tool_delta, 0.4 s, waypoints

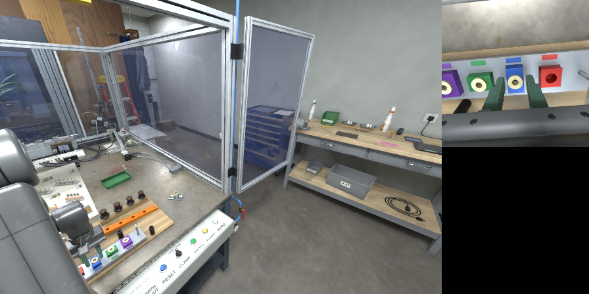R -481 651 393, 0 100 0, -67 0 -74, 32. Base. Camera 707, 0 42 91, 100 0 0

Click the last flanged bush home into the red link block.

R486499485500500500501 B500500500
